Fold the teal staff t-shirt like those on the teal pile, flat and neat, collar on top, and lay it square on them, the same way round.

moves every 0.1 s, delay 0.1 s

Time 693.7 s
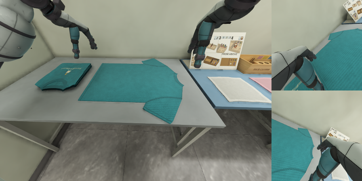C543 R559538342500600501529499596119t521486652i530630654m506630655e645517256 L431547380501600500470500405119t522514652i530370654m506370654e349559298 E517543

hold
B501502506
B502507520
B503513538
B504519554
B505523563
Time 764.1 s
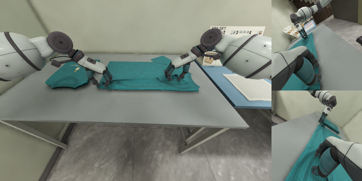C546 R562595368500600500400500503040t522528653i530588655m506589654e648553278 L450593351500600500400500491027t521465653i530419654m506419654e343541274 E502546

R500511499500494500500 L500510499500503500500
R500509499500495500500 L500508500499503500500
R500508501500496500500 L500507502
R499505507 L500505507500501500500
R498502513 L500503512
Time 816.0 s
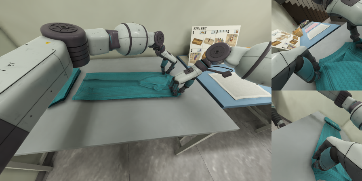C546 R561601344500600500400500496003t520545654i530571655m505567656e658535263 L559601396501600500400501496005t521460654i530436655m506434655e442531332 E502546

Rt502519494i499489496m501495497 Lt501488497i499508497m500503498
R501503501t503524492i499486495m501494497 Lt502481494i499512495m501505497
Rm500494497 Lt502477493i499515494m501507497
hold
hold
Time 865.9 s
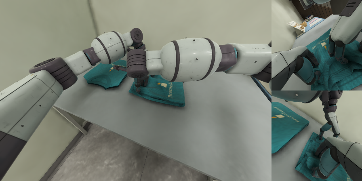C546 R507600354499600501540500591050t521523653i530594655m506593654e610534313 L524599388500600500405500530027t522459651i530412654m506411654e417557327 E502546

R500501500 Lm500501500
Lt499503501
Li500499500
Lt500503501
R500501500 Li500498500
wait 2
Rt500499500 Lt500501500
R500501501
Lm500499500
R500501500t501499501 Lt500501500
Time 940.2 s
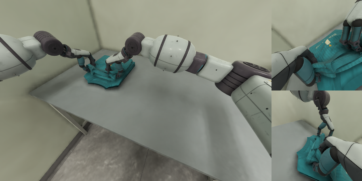C546 R464591373489599505409488540026t522538652i530583654m506585654e599556317 L418590393504599511465512407031t522466652i530414654m506414654e339542268 E502546

R501501497 L498500497t500501500i500501500
R502501497t500498500m500498500 L498500497
Rt500498501 L499501497t500501500
R501502499t500498501i500500501 L499500497t500502500
Rm500499500 L499500498i500499500
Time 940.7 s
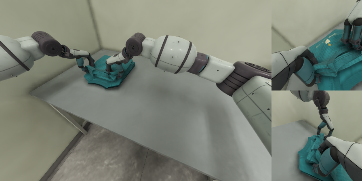C546 R465591372489599505409488540029t522534652i530584654m506584654e600556316 L417590391504599511465512407032t522467652i530414654m506417654e339542267 E502546

R500501500 Lt500501501
Rm500498500 Lt500501501
hold
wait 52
R500497500500501500500 L500497500
R501493500500502499500 L500493500
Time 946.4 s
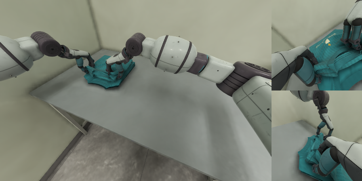C546 R465591372489599505409488540030t522533653i529584655m505583654e599556316 L417590391504599511465512407035t522470653i530413654m506417654e339542266 E502546

R501489500500503499500 L500489500
R501487500499504499500 L500487500499500501500
R501484501499505499500i500499500 L501485501
R501482502499505499500 L502482503498501501500
R502480504499506498500 L502481504
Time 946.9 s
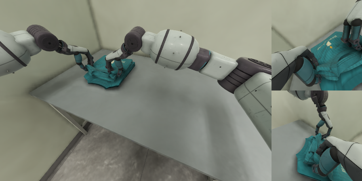C546 R466584372491599504412490547029t522533653i529583655m506582654e599552317 L417583391503600509465510407034t522470653i530413654m506417654e339540268 E502546

R503478505499507498500 L503478506498501501500t500503500i500498501m500494501
R504476507499508498500e497479503 L504478507498501501500t500507500i500495501m500491501
R505477508499509498500e497478503 L505478509498501501500t500510500i500492500m500488500
R506478510499509498500t500497500i500503500m500504500 L506480511497501501500t500510500i500491500m500490500
R506482512498509497500t500493500i500507500m500507500 L507481513e511490518
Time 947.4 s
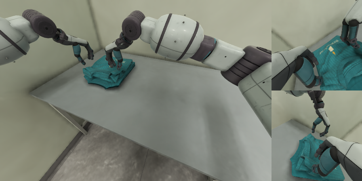C546 R468572376495600503420494559030t522533653i529583655m506583654e598542319 L419572395502600505463506407054t521479653i530405655m506404654e343537275 E502546

R506484514498509497500t500490500i500509500m500510500 L507484515498500501500i500497500
R507486514499508498500t500492500i500508500m500508500 L507486515498500501500
R507489512499507498500t500495500m500505500 L507490514498501501500
R506491512499506499500 L506491513499501501500
R505494511500505499500 L506494511499500501500
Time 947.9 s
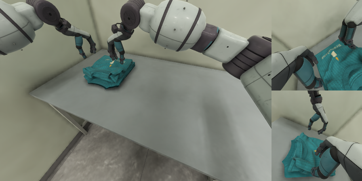C546 R472566382498600500428499570051t521522653i530594655m505594654e595536320 L423565402501600502462502408060t521482653i530402655m506402655e349534283 E502546

R504496509500504499500 L504496509499500501500
R503497507500503499500 L504497508
R503497506500503499500 L503498507
R502499504 L502499504500500500500
hold
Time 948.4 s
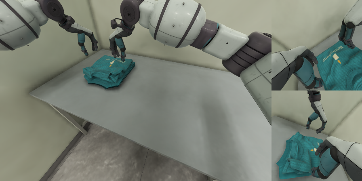C546 R473564386500600500433500574051t521522653i530594655m505594654e594535320 L425564406500600501462500408060t521482653i530402655m506402655e352533288 E502546

hold
hold
R502500505t500501500i500499500m500499500 L502500504t500495500i500504500m500504500
R503500511500499500500 L505500509t500492500i500507500m500507500
R504501516500498500500 L507501512t500489500i500510500m500510500
R504502517500498500500e497499501 L508502514t500489500i500511500m500510500
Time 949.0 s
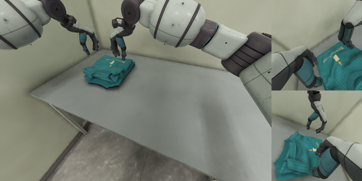C546 R474564389500600500432500573050t521523653i530593655m505593654e594535321 L426564408500600501462500408049t521477653i530407655m506407655e353533289 E502546

R505502520500498500500 L509502516t500490500i500511500m500511500
R505502523500497500500 L511503518t500490500i500511500m500511500e514497515
R506504526500496500500 L512505521t500491500i500506500m500505500
R506506528500496500500 L513507523t500496500i500505500m500505500
R507509530500496500500 L514509524t500500499i500502500m500501500
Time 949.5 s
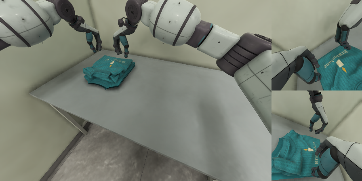C546 R477566400500600500428500569050t521523653i530593655m505593654e590536322 L431566417500600500462500408019t522461654i530422655m506421655e360533297 E502546

R507511530500496500500 L514510524t500495498i500506498m500504499
R506513528501495500500 L514513522t500499500i500501500m500502500
R506515526501495500500e489507503 L513515520t500498500i500503500m500501500
R505517522501495500500e489507503 L511517518t501492498i500506499m500503499e515504513
R504518519500495500500e490508503 L509519515t500500501i500499500m501500500e514504509
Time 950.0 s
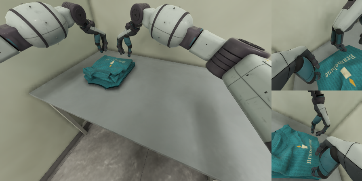C546 R480573415500600500422501562050t521523653i530593655m505593654e582540324 L439573429500600500462500408010t522457652i530428654m506425654e372536307 E502546

R503518515500496500500 L507518512m500499500e510505508
R502518511501496500500 L505519509500500500500e508508506
R501517508501497500500 L504518506t500501500e506507505
R501516506500497500500 L503516504
R501513504500497500500 L502513503
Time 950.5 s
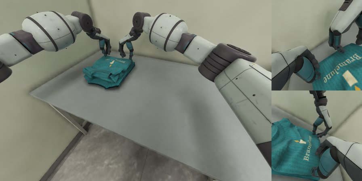C546 R481581421500600500418500557050t521523653i530593655m505593654e578544325 L442581433500600500462500408014t522459653i530425655m506424654e376538310 E502546

R500511502 L501511502
R500510501501499500500 L501510501
R500509501500499500500 L501508501
R500506501500499500500 L501505501
hold
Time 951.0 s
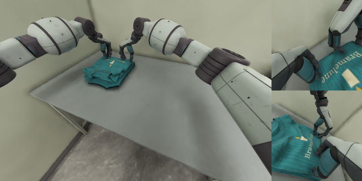C546 R481587422500600500416500554050t521523653i530593655m505593654e577548325 L442587434500600500462500408014t522459653i530425655m506424654e376541310 E502546

hold
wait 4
R500501500 L500501500
hold
R500502500
L500501500
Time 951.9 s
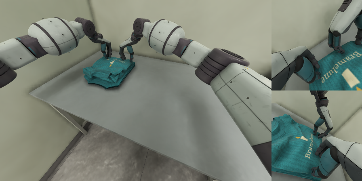C546 R481587422500600500416500554050t521523653i530593655m505593654e577548325 L442587435500600500462500408014t522459653i530425655m506424654e376541310 E502546

R500502500 L500502500
hold
L500502500
R500501500
R500502500
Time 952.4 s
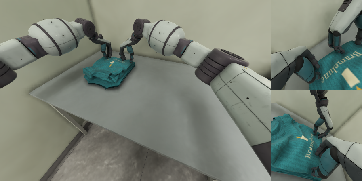C546 R481588422500600500416500554050t521523653i530593655m505593654e577548325 L442588435500600500462500408014t522459653i530425655m506424654e376542310 E502546

R500502501 L500501501
R501501503 L501502502
R502501504 L502502504
R502502504t500499500 L502501505
R502502505 L502501505
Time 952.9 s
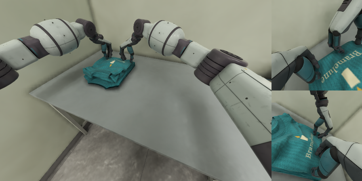C546 R482588423500600500416500554050t521523653i530593655m505593654e576549325 L443588436500600500462500408014t522459653i530425655m506425654e377542311 E502546

R502501505 L501502504
R502500505 L501502504
R502501505 L501502505
R502501505 L502501505
R502502504 L502502505
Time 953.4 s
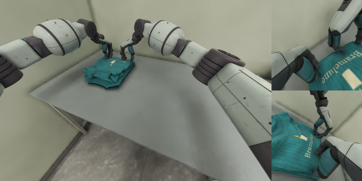C546 R483589426500600500416500554050t521522653i530593655m505593654e574549325 L444589438500600500462500408014t522459653i530425655m506425654e380542313 E502546

R502501504 L503501505
R501502505 L502501505
R501501505t500501500i501501499 L501501505
R501502505 L501501505
R502501504 L502501504
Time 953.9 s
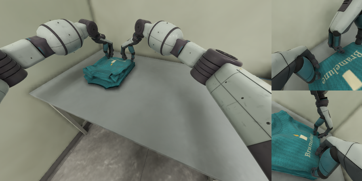C546 R483589428500600500416500554050t521523653i530593654m505593654e573549326 L444589440500600500462500408014t522459653i530425655m506425654e382543314 E502546

L501501502
Ri499500501
hold
hold
R500501500i500499500
hold
Lt499500500
Rt499500500
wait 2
R500502500 L500502500
R500504500 L500503500
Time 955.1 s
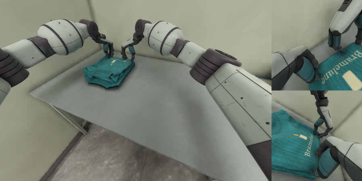C546 R484590428500600500416500554050t521523653i530593655m505593654e572549326 L445590441500600500462500408014t521459653i530425655m506425654e383543315 E502546

L500504500
R500503501 Lt500500499
R500503501
Rt501500500 L500502501
Lm500500501
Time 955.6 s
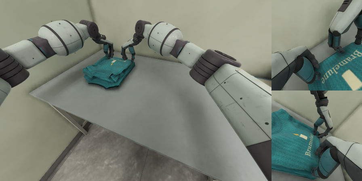C546 R484591429500600500416500554050t521523653i530593655m505593654e572549326 L445590441500600500462500408014t521459652i530425655m506425654e383543315 E502546

Lt501498500i500502499m500501500
R500503500 L500502500t501494499i500505499
L500503500t501489498i500507498m500503499
Rt500499500
L500502501t501495498
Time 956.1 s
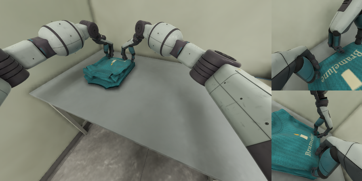C546 R484591428500600500416500554050t522523653i530593655m505593654e572550326 L445591441500600500462500408003t522453652i530431653m506427654e383543315 E502546

R500503501 Lt500499500i500501500
L500502501t500502501i500499501
R501503502t500500501 L501502503t500503501i500498501
R501503503 L501503504
R502503505 L502503504t499502501m500500501
R502503505 L501502504t500502501
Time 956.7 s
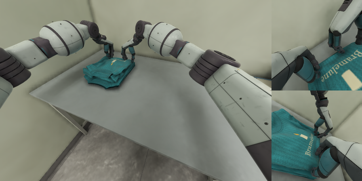C546 R484591429500600500416500554051t521522654i530593655m505593654e571550326 L445591442500600500462500408006t522456652i530430654m506428653e384544316 E502546

R502503505 L501502505m500499501
R501503505t500501499 L501503505
R501503505i500501500 L501503505
R501503505 L502503505
R501502505 L502503506
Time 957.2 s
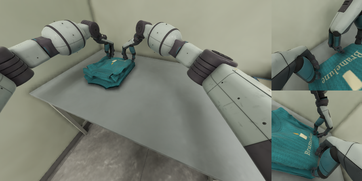C546 R485592432500600500416500554050t522523653i530593655m505593654e569550326 L446591444500600500462500408010t522459654i530430654m506428654e387544317 E502546

R501503505 L502503506
R502503505 L501503505i500499501
R502503505 L501502505t500497499
L501503504
hold
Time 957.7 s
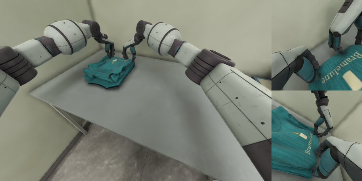C546 R485592433500600500416500554050t522523653i530593654m505593654e568549327 L447591445500600500462500408011t522459654i530430654m506428654e388543318 E502546

R501503501
L500502501
hold
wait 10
R501499501t500503500i500497500m500497500 L499499501
R501495500t500507500i500494500m500493500 L499495501
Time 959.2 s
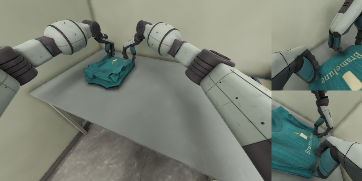C546 R486592433500600500416500554049t522523653i530593654m506592654e568549327 L447590445500600500462500408011t521459653i530429655m506428654e389543318 E502546

R500491499t500510500i500490500m500491500 L499491500
R500488498t500511500i500489500m500490500 L499489499
R500485496t500510500i500489500m500489500 L497486497
R499483495t500508500i500495500m500495500 L496485495t500501500i500497500m500498500
R498482492t500503500i500495500m500495500 L495483493500501500500t500502500i500496500m500497500
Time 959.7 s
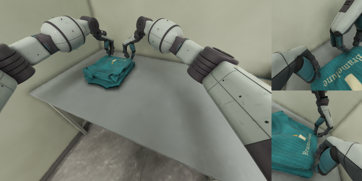C546 R486585431500600500416500554019t522538653i530578655m506578654e570547326 L446584444500600500462500408009t522457653i530428655m506427654e387541317 E502546

R498481489t500499500i500499500m500499500 L495481491
R498480484t500507498i500494498m500496499 L493480488
R497479480t500501500i500499500m500499500e517490497 L491479484e482489490
R495479475t500502500i500499500 L488480479
R493480471t501508498i500495499m500497499 L486481475
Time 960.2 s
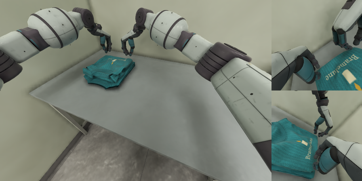C546 R484575423500600500416500554013t522541653i530575654m506575654e577542325 L441574437500600501461500408014t521459653i530425655m506425654e379537312 E502546

R493484466t500501500i499500500m501500500 L484485472
R492487462t499497501i500502501 L483487469
R491490459m500502501e522496494 L482490466e469496475
R491492458 L481492465e470496474
R491493458 L481494465e472498474
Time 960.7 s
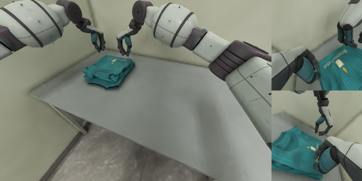C546 R480568403500600501416500555014t521541653i530575655m506575654e589541322 L432568421499600501461501408014t521459653i530425655m506425654e364535300 E502546

R490495460499499500500 L482496467e473500472
R491498464 L483498469
R492499467 L485500472
R493501472 L488501476
R494500475 L489501480
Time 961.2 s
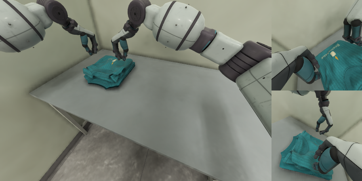C546 R476567385500600501416500554014t521541653i530575655m506575655e595541320 L424567406500600501461501408014t521459653i530425655m506425654e352536287 E502546

R495501479 L491501483
R496501482 L492501485
R497501489 L495500491
hold
hold
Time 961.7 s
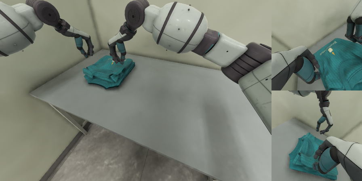C546 R474567378500600501416500554014t521541653i530575655m506575655e597542319 L421567400500600500461500408014t521459653i530425655m506425654e348536282 E502546

hold
hold
R494500500 L499500496501500499500t500502500i500498500m500498500
R489501501 L498500493t500506500i500494500m500495500
R485502501e488496505 L497501491502500499500t500509500i500491500m500492500
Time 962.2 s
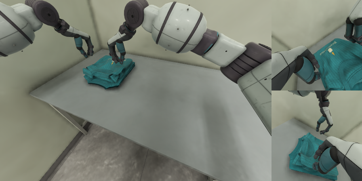C546 R472567378500600500416500554014t521541653i530575655m506575655e595542320 L420567399501600501461501408018t521461653i530423655m506422654e347537281 E502546

R484503501 L498502491t500511500i500490500m500490500
R485503501 L498503490502500499500i500492500m500492500
R485503501 L498502490502500499500e491498486
R484504501 L497503489502500499500
R483505501 L496502489502500499500
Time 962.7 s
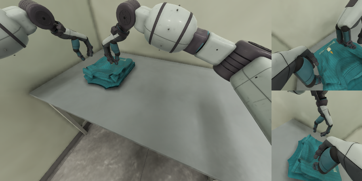C546 R464569378500600500416500554014t521541653i530575655m506575655e589541322 L419568394502600505461505408040t521472653i530412655m506412654e343536274 E502546

R483506501 L497503489503500498500
R485507500 L497504490
R487509500 L497506490502500499500
R489511499 L497506490502500499500
R490516499e494505501 L497508490
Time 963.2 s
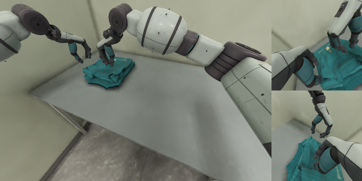C546 R456573378500600500416500554014t521541653i530575655m506575655e582543324 L418570388504599509461510408040t521472653i530412655m506412654e339538267 E502546

R491519499e497507500 L497510490
R492522499e496510500 L497512491
R493523498e497512500 L498514492
R495518498 L498514494
R498514496 L499514496
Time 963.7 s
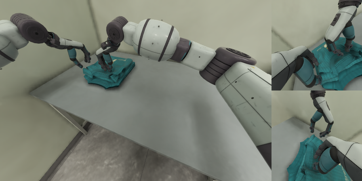C546 R453583378500600500416500554014t521541653i530575655m506575655e580548324 L417576384504599509461510408040t521472653i530412655m506412654e336539262 E502546

R502508495 L500511500
R507505494 L501511501
R510503493 L501511502
R512502492 L501510502
R512502492 L501508503
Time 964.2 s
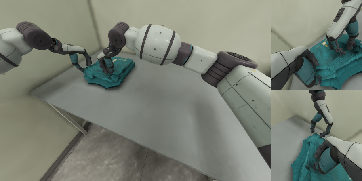C546 R456586374500600500416500554014t521541653i530575655m506575655e585550323 L417582385505599509461510408040t521472653i530412655m506412654e337541262 E502546

R511502491 L502508504
R511503491 L502508505
R511502491 L502507505
R511502492 L501505504
R511501492 L502505504
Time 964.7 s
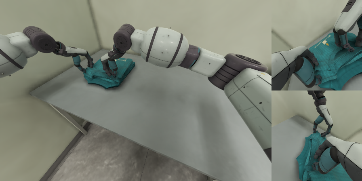C546 R462587370500600500416500554014t521541653i530575655m506575655e591551320 L418586387505599509461510408040t521472653i530412655m506412654e337542264 E502546

R510502492e511498496 L502505504
R509501493499500500500 L502504504
R508501494 L501503503
R507501494 L501503503
R506501495 L501503503
